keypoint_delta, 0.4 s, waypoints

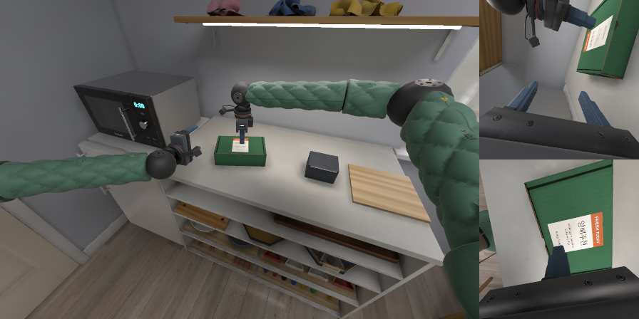R 12 432 676, 0 100 0, 4 0 100, 0. L -174 373 603, 30 13 95, 0 99 -14, 80. Base. Head 0 38. Camera 553, 0 62 78, 100 0 0

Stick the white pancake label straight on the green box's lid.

R585454475497500437502500565 L502499499 B500500500 E500501
